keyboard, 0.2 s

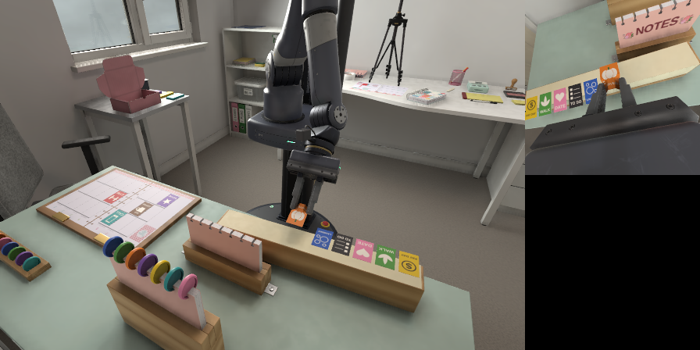R 84 391 489, -32 68 -66, -91 -1 42, 26. Base. Camera 1293, -1 53 85, 100 1 0

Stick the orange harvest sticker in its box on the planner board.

> a38 r4 w15 i3 e1 j1
